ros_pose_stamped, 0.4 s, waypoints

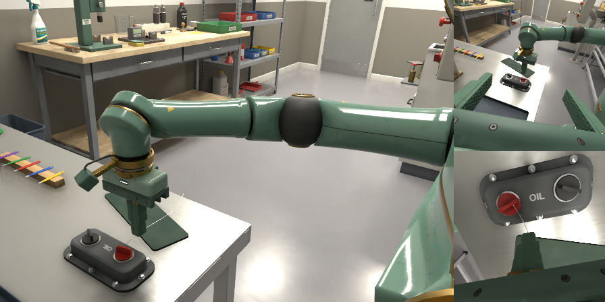R 589 13 899, -1 -1 -100, 99 13 -1, 0. L 453 336 1144, 34 -89 -31, -94 -33 -8, 110. Camera 138 364 1312, 54 -73 -41, -79 -61 5
right_pose: {position: {x: 0.5892, y: 0.0135, z: 0.8989}, orientation: {x: 0.660, y: 0.751, z: -0.009, w: 0.001}}
right_gripper: {position: 0.0000}
left_pose: {position: {x: 0.4531, y: 0.3365, z: 1.1435}, orientation: {x: 0.646, y: -0.486, z: 0.498, w: 0.314}}
left_gripper: {position: 0.1100}

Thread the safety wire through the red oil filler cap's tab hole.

right_pose: {position: {x: 0.5869, y: 0.0187, z: 0.8995}, orientation: {x: 0.660, y: 0.751, z: -0.009, w: 0.000}}
left_pose: {position: {x: 0.4530, y: 0.3366, z: 1.1436}, orientation: {x: 0.646, y: -0.486, z: 0.498, w: 0.314}}
